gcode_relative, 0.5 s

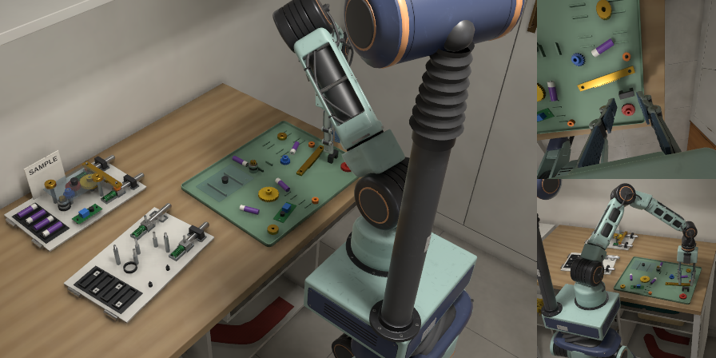R 397 -345 71, -8 0 -100, 12 -99 -1, 46. Base. Camera -357 794 1068, 50 -58 -64, -75 -66 0

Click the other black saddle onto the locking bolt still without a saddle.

G91 G1 X2.2 Y-0.6 Z-17.1
